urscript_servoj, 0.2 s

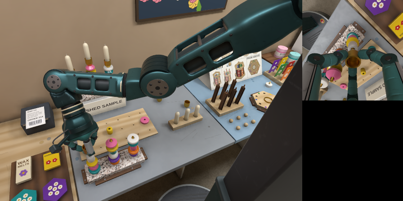R joints -82 44 46 33 -114 59, 91 484 176, 1 0 -100, 86 52 1, 24, tips 0 -19 152, 18 10 151, -18 10 151. Torso joints 827. Base. Camera -283 315 730, 73 -7 -68, -7 -100 3
servoj([-1.4381, 0.7671, 0.8104, 0.5728, -1.9863, 1.0215])
rq_move(213)
set_thumb([0.000, -0.019, 0.152])
set_index([0.018, 0.010, 0.151])
set_middle([-0.018, 0.010, 0.151])
set_torso([0.827])
set_base([0.000, 0.000, 0.0000])

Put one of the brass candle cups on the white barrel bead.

servoj([-1.4468, 0.7947, 0.7369, 0.5248, -1.9954, 0.9101])
rq_move(239)
set_thumb([0.000, -0.006, 0.145])
set_index([0.002, 0.000, 0.142])
set_middle([-0.001, 0.000, 0.142])
set_base([0.000, 0.000, 0.0001])
